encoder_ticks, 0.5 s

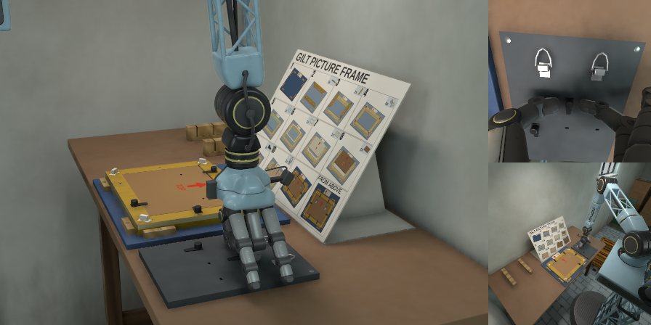R joints 40 68 3 108 -29 5 83, 504 -342 5, 0 0 -100, -7 -100 0, 28, tips 0 -27 158, 30 124 157, 0 25 160, -30 125 157. Torso joints 820. Base. Camera 26 -1308 538, 42 85 -31, 90 -45 0
2504,2818,2080,3272,1722,2110,2997,28,0,-27,158,30,124,157,0,25,160,-30,125,157,820,0,0,2048

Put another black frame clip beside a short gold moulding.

2505,2818,2080,3272,1721,2110,2996,17,0,-22,158,30,124,158,0,18,160,-30,125,157,820,0,0,2048
